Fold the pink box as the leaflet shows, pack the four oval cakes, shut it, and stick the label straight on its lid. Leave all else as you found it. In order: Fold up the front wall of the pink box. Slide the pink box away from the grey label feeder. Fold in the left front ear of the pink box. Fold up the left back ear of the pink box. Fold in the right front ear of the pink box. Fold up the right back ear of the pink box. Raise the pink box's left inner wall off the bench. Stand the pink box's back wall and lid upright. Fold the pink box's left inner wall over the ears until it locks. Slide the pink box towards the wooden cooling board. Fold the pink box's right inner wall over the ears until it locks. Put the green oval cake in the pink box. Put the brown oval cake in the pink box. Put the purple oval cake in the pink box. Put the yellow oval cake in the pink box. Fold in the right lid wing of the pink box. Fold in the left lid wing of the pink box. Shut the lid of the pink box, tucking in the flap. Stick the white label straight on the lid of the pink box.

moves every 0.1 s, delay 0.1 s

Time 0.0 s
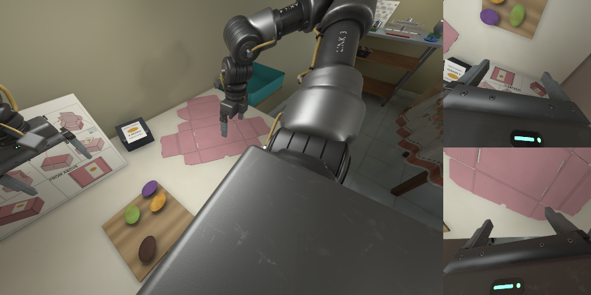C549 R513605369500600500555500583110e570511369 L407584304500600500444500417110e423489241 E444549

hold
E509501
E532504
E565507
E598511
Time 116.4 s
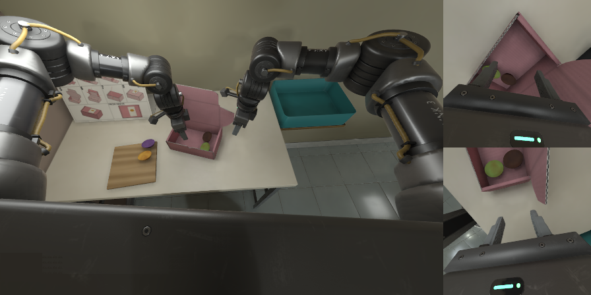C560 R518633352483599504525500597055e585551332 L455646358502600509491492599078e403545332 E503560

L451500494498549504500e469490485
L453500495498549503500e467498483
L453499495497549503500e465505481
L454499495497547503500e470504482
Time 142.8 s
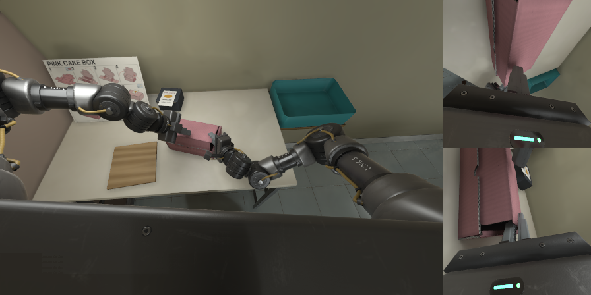C560 R490647352449532580504408539017e583604316 L468638350549581531520455587000e377557317 E503560

R503500499
R522500495500500500497e524507489 L501503500
R542500490e546512478 L501508500
R551498489497500501500e556504477 L501515498
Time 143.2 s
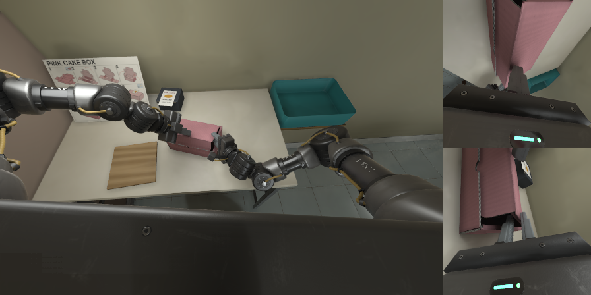C560 R499647350450533580504408540014e593606311 L469640350549581531520455587000e378558317 E503560

R546496491495500501500 L501520496
R528496495496500501500 L499523496
R509498499 L497523497
L497520498
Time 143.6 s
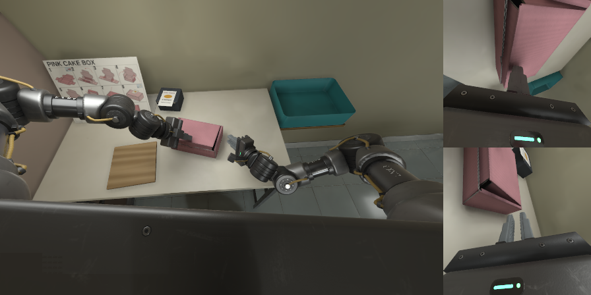C560 R511646348449536578505411545014e606603307 L468649348549582531520455587000e378565316 E503560

R499500501500500500503 L499515498
L501507499
L499500500
L489485502
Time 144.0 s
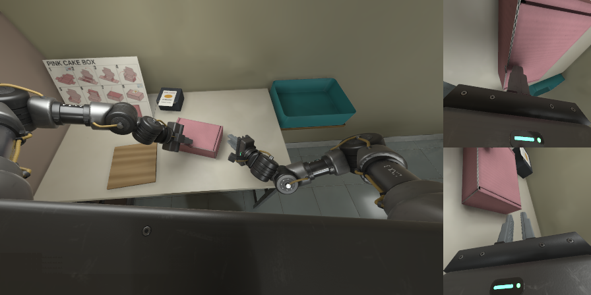C560 R511646348449536578505411545017e606603307 L468652348549582531520455587000e378568315 E503560

L477472504e481476488
L467470506e474473481
L464478507e474478478
L476487505e483489484
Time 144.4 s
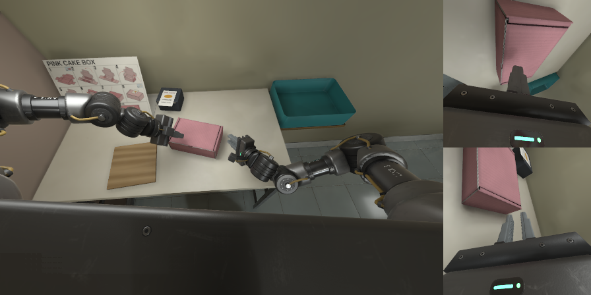C560 R511646348449536578505411545017e607603307 L456642350549581531520455587000e369558308 E503560

L491495502e494496494
hold
hold
R498498500500500500483 L495501510
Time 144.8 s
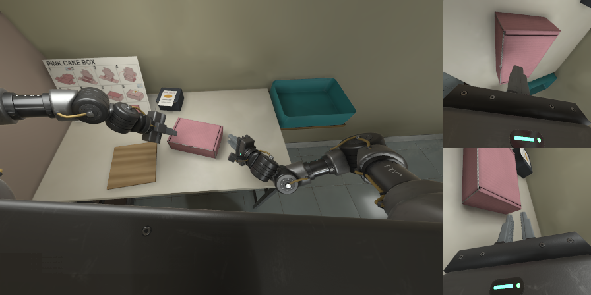C560 R511646348449536578505411545017e606603307 L453640350549582531520455587000e367557306 E503560

R495496500499500500500 L489501518501499500500
R493495501493501500500 L487501521506498499500
R493496502486501500500 L489501519512498498500
R494495501482501500500 L489501517516497498530
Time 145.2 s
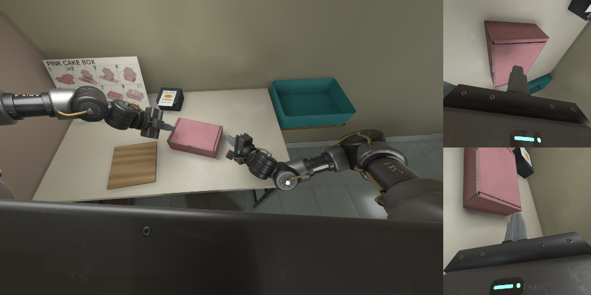C560 R508644348450544574505415553000e606598311 L449641358549578539518448583000e365559304 E503560

R495495500482502499500e500451527 L489500517516497499500
R496496500484503499500e494453526 L489500517514497499500
R497496501485503499500e489461521 L489501517513497499500
R497497501485503498500e487468519 L489501517513497499500
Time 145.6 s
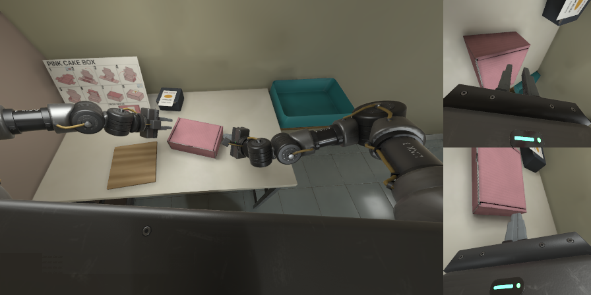C560 R506642349452560564507430571000e604580321 L445641365548567556514431571030e362564299 E503560

R496496502482503498500 L488501521515496499500
R494495502478505497500 L485501526518495499500
R493493503475507496500e463461520 L481501531521494499500
R492493503473509494500e461461518 L479502534524493500500
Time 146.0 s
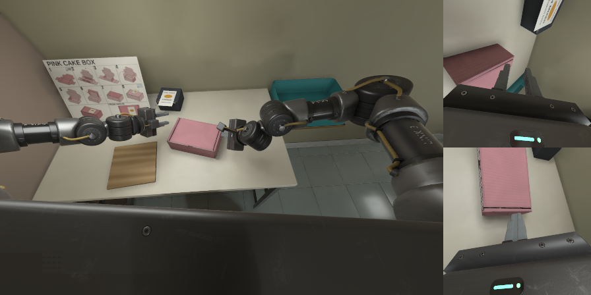C560 R504640350458578547510452587000e593567329 L438642376545551574509415553030e362572296 E503560

R491493502471510493500e462465514 L478502534525492500500
R492492501471511492500e462472510 L480502532525491500500
R493492501475510492500 L483501529523492501500
R493493501485506495500 L486501525515495501500e517522508
